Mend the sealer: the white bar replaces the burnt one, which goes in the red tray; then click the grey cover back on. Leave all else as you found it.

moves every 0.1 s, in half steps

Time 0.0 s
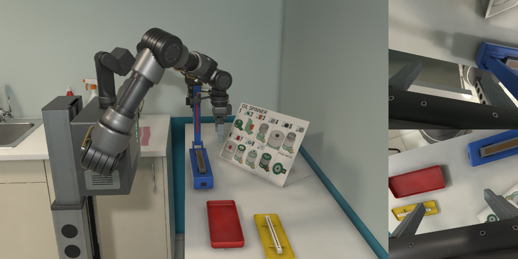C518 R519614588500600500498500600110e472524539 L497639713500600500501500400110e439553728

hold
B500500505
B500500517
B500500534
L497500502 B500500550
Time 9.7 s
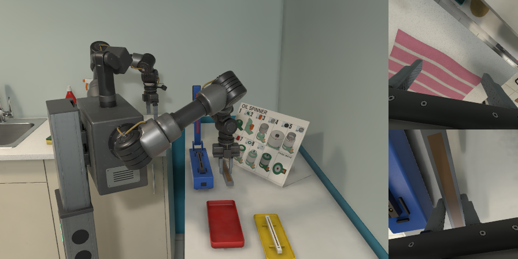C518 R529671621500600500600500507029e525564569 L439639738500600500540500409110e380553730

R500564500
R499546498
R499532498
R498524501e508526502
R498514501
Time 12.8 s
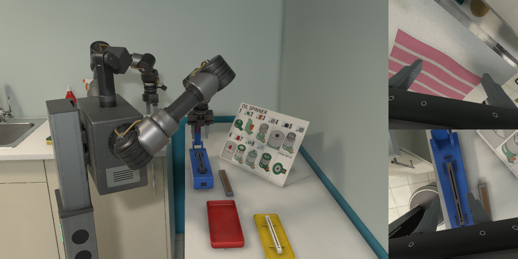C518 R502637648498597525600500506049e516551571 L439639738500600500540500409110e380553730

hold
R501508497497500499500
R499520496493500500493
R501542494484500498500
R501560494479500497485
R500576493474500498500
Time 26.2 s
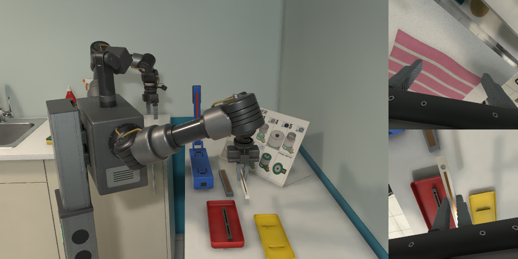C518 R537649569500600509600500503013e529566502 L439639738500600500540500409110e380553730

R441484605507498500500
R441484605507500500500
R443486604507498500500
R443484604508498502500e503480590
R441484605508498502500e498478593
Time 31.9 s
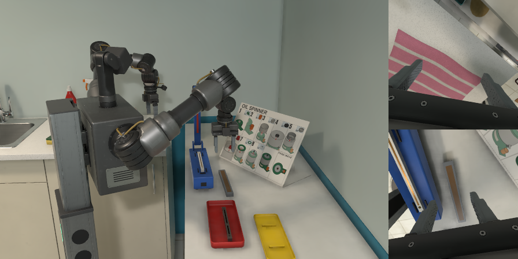C518 R528649634500600500600500507062e520560574 L439639738500600500540500409110e380553730

hold
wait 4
R501500502
hold
R500500500
hold
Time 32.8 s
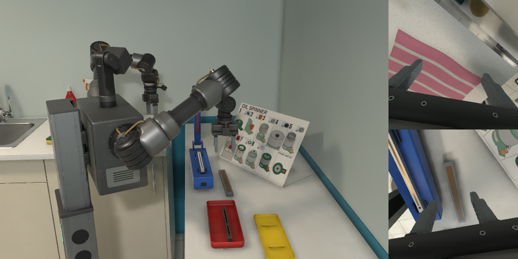C518 R528649634500600500600500507062e520560574 L439639738500600500540500409110e380553730

hold
R501510494
R501524487500500500493
R499548474
R501568463500500500487
R503584454
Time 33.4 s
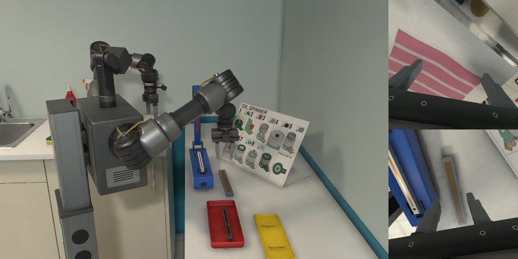C518 R528657630500600500600500507049e524564571 L439639738500600500540500409110e380553730

R503588454
R500580461
R499564474
R500550486
R500542493500500500497
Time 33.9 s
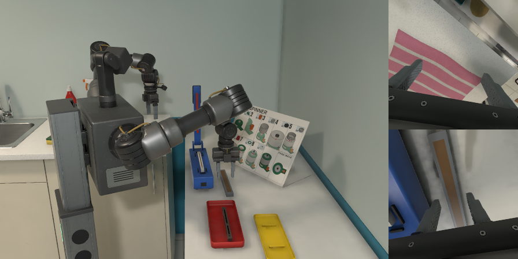C518 R529675622500600500600500507049e531575567 L439639738500600500540500409110e380553730

R501536497
R500530500
R500518500
hold
hold
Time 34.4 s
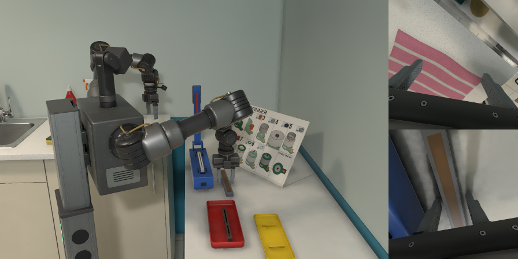C518 R529681621500600500600500507046e532580568 L439639738500600500540500409110e380553730

R500500500500500500460
R500500500500500500460
R500500500500500500468
hold
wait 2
R499486498
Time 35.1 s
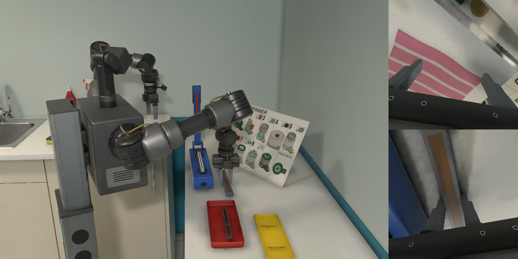C518 R529681621500600500600500507029e532580568 L439639738500600500540500409110e380553730

R499468498
R500438500
R498414501e482434488
R487396509
R470392516503500501500
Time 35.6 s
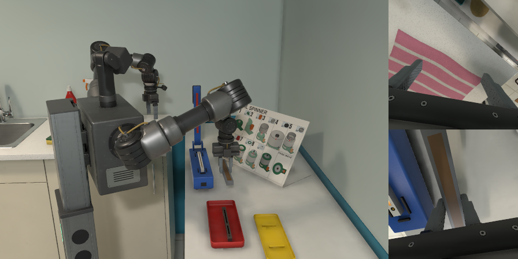C518 R528665622500600501600500507029e529568566 L439639738500600500540500409110e380553730

R445404533508500502500
R425422543513502501500
R411444553516502502500
R404454558518500502500
R401460560518500502500
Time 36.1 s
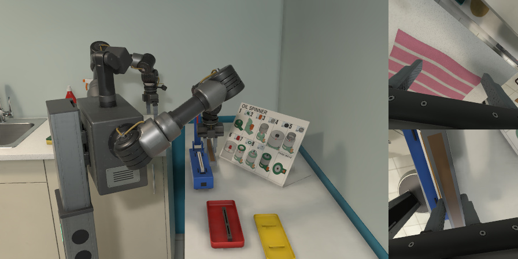C518 R510647633500599511600500506029e523558567 L439639738500600500540500409110e380553730

R399460561518500502500
R404462558517500503500
R414466551516500502500e466480532
R437474538513500501500
R458482524
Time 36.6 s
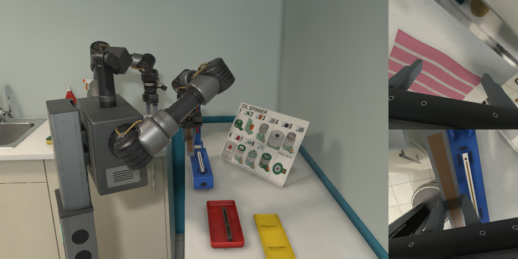C518 R488638646499597524600499506029e515553575 L439639738500600500540500409110e380553730

R481492511
hold
hold
hold
hold
